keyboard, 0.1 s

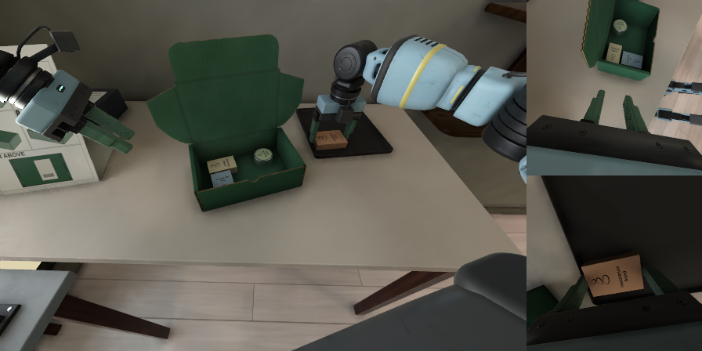R 196 371 488, -3 100 0, 99 3 13, 93. L -261 239 306, 52 83 17, 33 -2 -94, 34. Base. Head -17 48. Camera 395, 0 74 67, 100 0 0

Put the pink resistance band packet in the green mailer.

R> x2
